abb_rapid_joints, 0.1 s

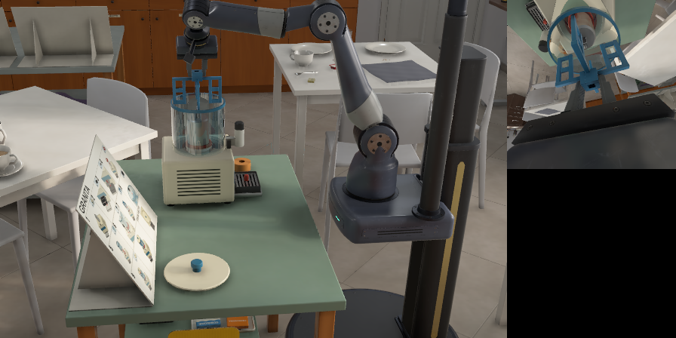R joints 6 31 52 -30 94 -100, 554 -165 387, 0 -50 -86, 100 1 -1, 29. Torso joints 422. Base. Camera 622 1689 951, -11 -90 -43, -99 12 1
MoveAbsJ [6.1,30.6,51.9,-30.2,93.6,-99.5], vmax, fine, tool0;
g_MoveTo 29.4;
Set_torso [422.3];
Set_base [0.0,0.0,0.0];

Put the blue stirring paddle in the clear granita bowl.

MoveAbsJ [6.1,30.5,56.2,-30.1,89.8,-97.4], vmax, fine, tool0;
g_MoveTo 0.8;
